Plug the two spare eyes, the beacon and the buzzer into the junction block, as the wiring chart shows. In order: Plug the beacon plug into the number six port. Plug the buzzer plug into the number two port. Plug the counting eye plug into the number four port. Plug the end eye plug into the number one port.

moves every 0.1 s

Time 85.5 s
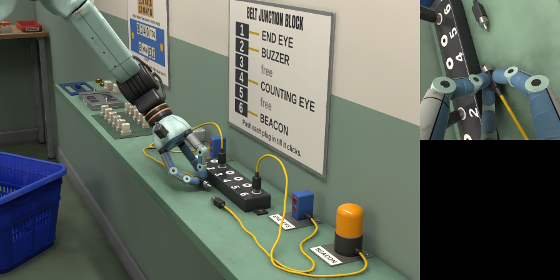C517 R497617574556574463439567542008t500492643i513505645m486505645e415509560

Rt500503499i485495492m514495493
Rm514496493
R500499500t500505498i483495490m516495491
R499494498503503500500t500506497i481494489m517494490
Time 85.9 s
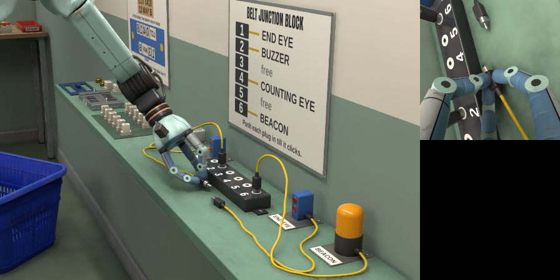C517 R497617574555574463439567542008t500493643i513505645m487505644e415509560

R499490497507506500500i480494489m518494490
R500490496512510500500t500506497i479493488m519494489
R502491495516515499500t500507496i478493487m520493488
R504491494519518499500i477493486m521493487
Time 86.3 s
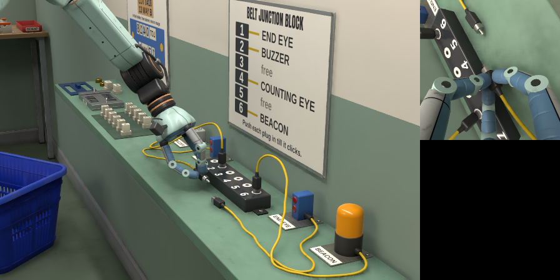C517 R497613572550581469450556565007t500493643i513504645m487505644e414504556

R507490495522520500500t500508496i476492485m522493487
R509490495523521500500i475492484m523492486
R510490495523521500500t500509495i474492483m524492485
R510490495524521501500i473491482m525491484
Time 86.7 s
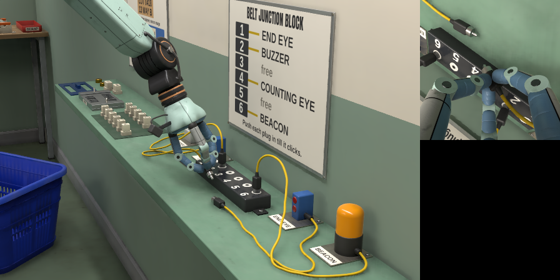C517 R501609571542589484476528593006t500494643i513505645m488505644e415500549

R511491495524520502500t500510495i472491481m526491483
R512493495524520502500t500510494i471491480
R513495496524519503500
R513496496524519503500t500509495
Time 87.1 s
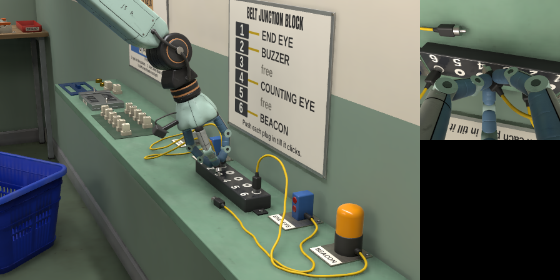C517 R506606569537593506505492600006t500494643i513505645m488505644e417498541

R513498496524519503500m526491482
R514500496525519503500t500508495
R514501496525518503500i470491479m527491482
R513501496523516503500
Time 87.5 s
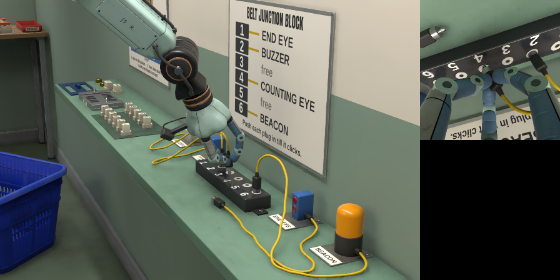C517 R512605568538589526531462587006t500494643i513505645m488505644e420499534

R511500496519513502500
R508500498514510501500t500508496
R505501499510507501500t500507496
R502501500506504500500i469491478
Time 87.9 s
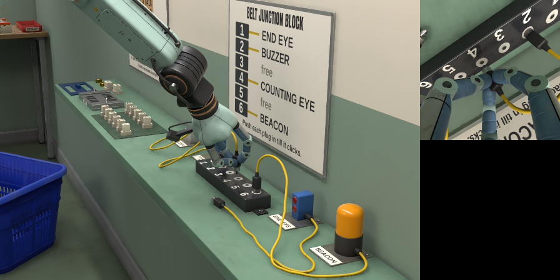C517 R516605567541582539545444570006t500494643i513505645m488505644e423501531

Rm527491481
hold
Rt500507496i469492478
R501500500
R502501499502500501500t500506497m528491481
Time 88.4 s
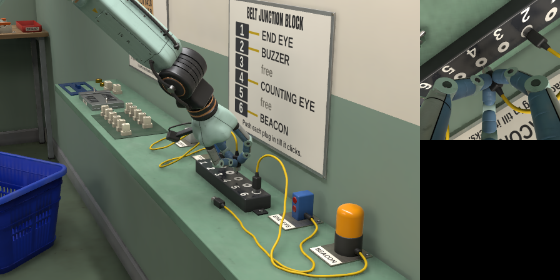C517 R516605567542582540545443569006t500494643i513505645m488505644e423501531

R503503499504500501500
R502505499
R500507500
R500508500
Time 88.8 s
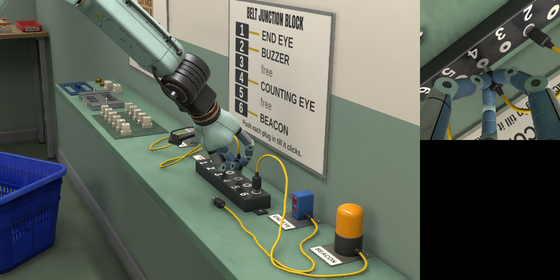C517 R517607567541581542546442567006t500494643i513505645m488505644e424503530

R500508500t500505497
Ri470493479m527492482
hold
Rt500504498
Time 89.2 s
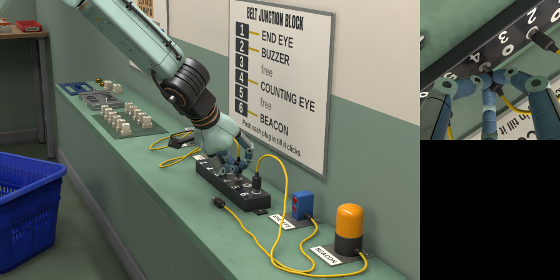C517 R517609567541581543546441567006t500494643i513505645m488506644e425504530

Ri469493478
R500504500
R500506500
R500510500t501503499m527493482
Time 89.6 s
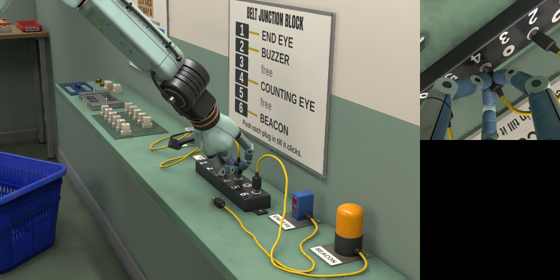C517 R517609567541580543545441567006t500494643i512506645m488506644e425504530

R500512501
R500513501m528493482
hold
Rt500512491i476486483m523488485
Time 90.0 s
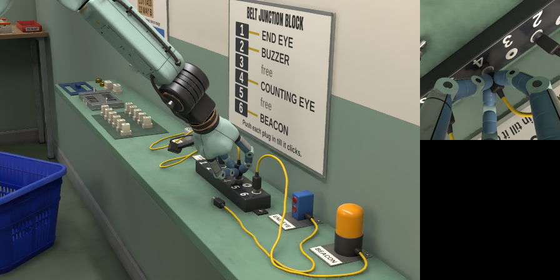C517 R517611567542580543545441567006t500495643i512508645m487506644e426505530

R500502501t500512492
R500497501t500511493
R501497501
Rm524490485
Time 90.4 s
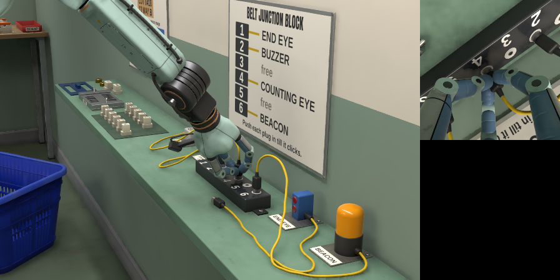C517 R517610567541581542546442567005t500495642i512506645m487504644e425504530

R500498500i475488483m524491485
Ri475489483
Rt500509494i481491488m518493489
Rt500503498i493497497m507497497
Rt500499500i501501500m499500500
Rt500497500i502502500m497502500
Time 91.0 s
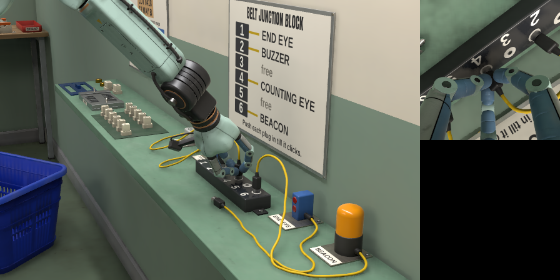C517 R517610567541581542546442567009t500493643i514506646m486504645e425504530

Rt500496500i504503500m496503500
Rt500486502i507506500m492507501
Rt500486503m494506502
Rt500489503i503503501m497504502
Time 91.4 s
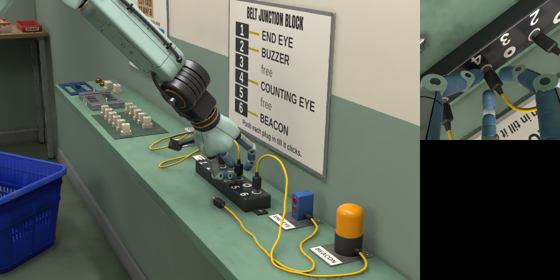C517 R517610567541581542546442567029t500480645i520511646m479511646e425504530

hold
Rt500498501
R499500499
R497497497t500499500m500501500
R495494494
